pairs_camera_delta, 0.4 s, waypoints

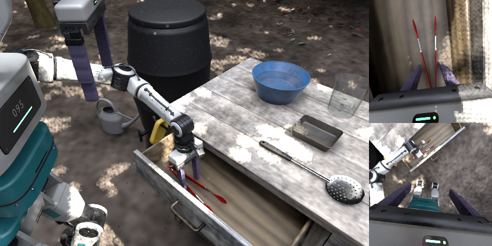R -181 -100 582, 1 76 65, 0 65 -76, 128. L 21 220 1031, 11 82 57, -71 46 -53, 59. Camera 1552, -1 -76 -65

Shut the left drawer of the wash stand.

R: position x=+0 y=+0 z=+0 | L: position x=-2 y=-17 z=-12 rotation rx=+1.0 ry=-0.6 rz=+0.8
